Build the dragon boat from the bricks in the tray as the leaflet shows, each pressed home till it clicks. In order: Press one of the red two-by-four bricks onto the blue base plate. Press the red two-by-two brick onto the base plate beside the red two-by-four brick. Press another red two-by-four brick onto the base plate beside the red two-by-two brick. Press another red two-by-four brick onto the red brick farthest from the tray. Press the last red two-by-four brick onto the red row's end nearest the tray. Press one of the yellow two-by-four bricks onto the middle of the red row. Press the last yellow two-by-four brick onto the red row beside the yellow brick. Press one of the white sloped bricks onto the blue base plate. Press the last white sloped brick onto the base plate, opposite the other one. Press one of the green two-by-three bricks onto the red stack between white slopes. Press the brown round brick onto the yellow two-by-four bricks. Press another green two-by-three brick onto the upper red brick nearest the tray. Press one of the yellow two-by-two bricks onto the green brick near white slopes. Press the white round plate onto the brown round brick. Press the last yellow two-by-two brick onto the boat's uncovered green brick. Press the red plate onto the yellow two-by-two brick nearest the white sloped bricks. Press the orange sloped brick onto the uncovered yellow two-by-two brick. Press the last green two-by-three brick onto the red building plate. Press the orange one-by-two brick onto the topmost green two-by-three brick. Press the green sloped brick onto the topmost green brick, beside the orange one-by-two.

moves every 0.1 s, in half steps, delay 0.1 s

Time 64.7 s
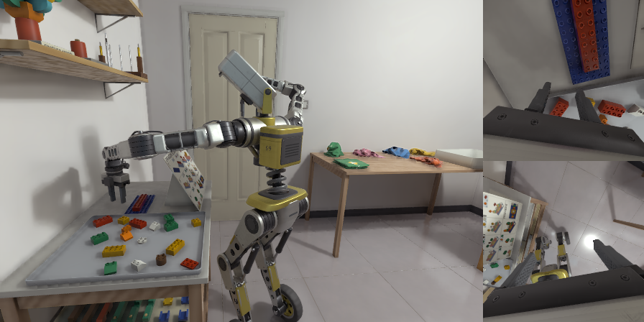C514 R515518606500600500576500566110e585483609 L364607485500600500591500459048e420534441

L473508420500532500500
L480514442500524500500
L489518461500514500500
L495516482
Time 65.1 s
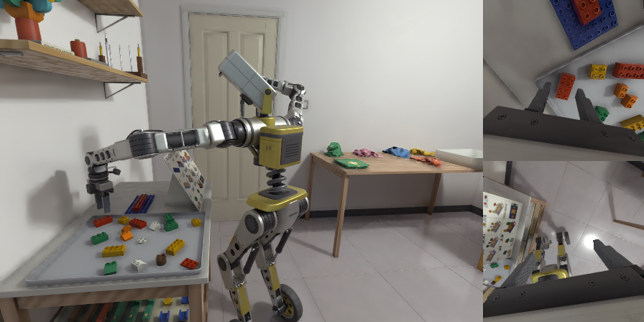C514 R515518606500600500576500566110e585483609 L359609469500600500581500441048e421533439

L498510494500502500500
L500506502
hold
hold
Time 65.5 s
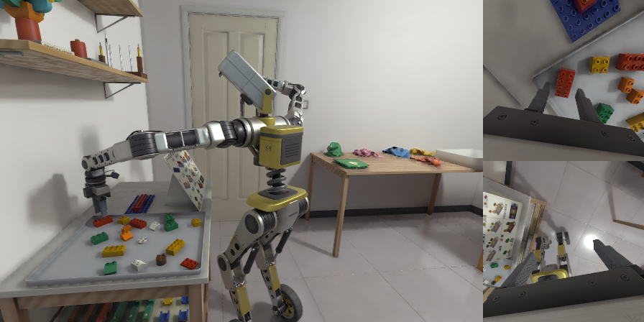C514 R515518606500600500576500566110e585483609 L359611468500600500580500440048e421533439

hold
L502514500
L502528500
L502534500
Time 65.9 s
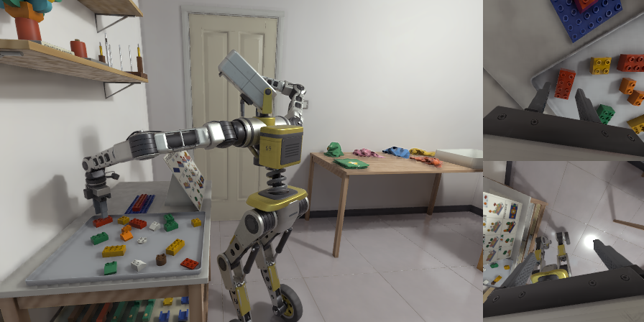C514 R515518606500600500576500566110e585483609 L359614468500600500580500440048e421534440

L502532502
L502524502
L500514500
L500508500
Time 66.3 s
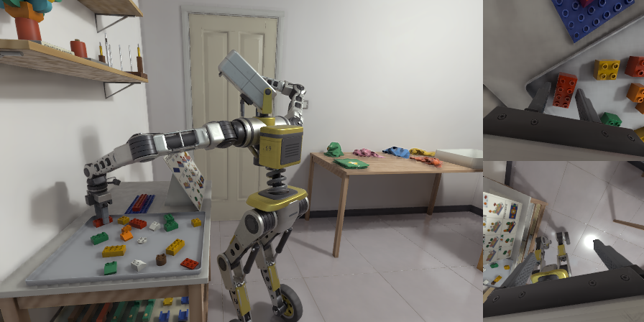C514 R515518606500600500576500566110e585483609 L359619468500600500580500440048e420536441

hold
hold
L500500500500500500460
L500500500500500500460
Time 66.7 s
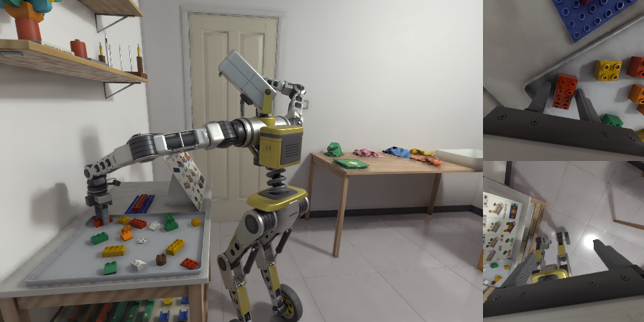C514 R515518606500600500576500566110e585483609 L359620468500600500580500440033e420536442

L500500500500500500466
hold
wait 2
L500486500
L500474500
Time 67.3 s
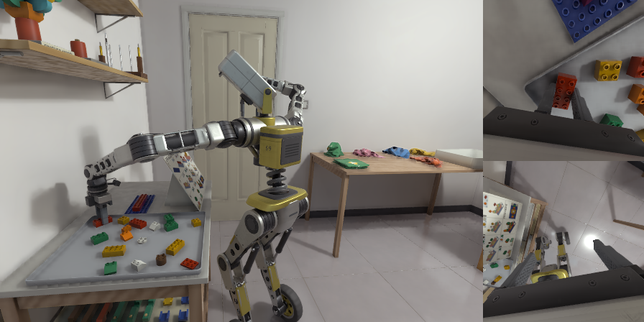C514 R515518606500600500576500566110e585483609 L359619468500600500580500440030e420536441

L502464504500498500500
L503462512500494500500
L510466535500486500500
L518472559500478500500
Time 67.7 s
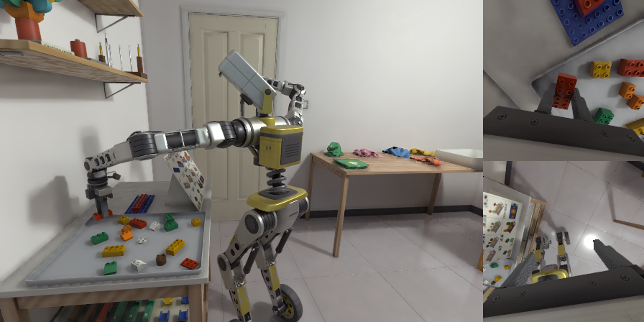C514 R515518606500600500576500566110e585483609 L360611472500600500583500444030e421534440

L522478582500472500500
L526486594500466500500
L527492598500464500500e480510535
L527496598500464500500e479506539
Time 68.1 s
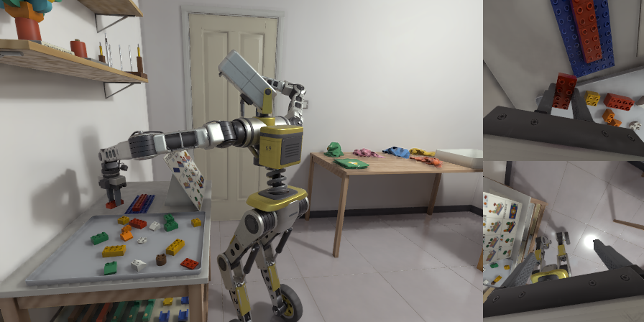C514 R515518606500600500576500566110e585483609 L366608491500600500594500465030e418535444

L527498596500464500500e479510545
L527498596500464500500
L527502596500464500500
L527504596502464500500
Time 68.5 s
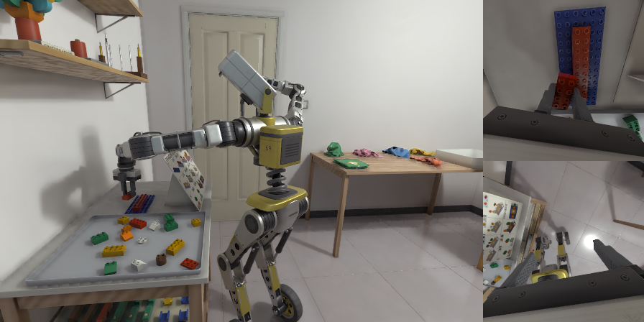C514 R515518606500600500576500566110e585483609 L372607512500600500600500491030e413538455

L526506590502468500500
L521508578500472500500
L514514555500478500500
L510518535500486500500
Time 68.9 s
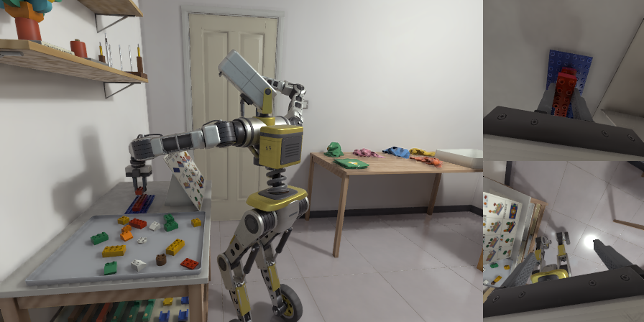C514 R515518606500600500576500566110e585483609 L376609529500600500599500512030e411541467

L505514514
L502508504
hold
hold
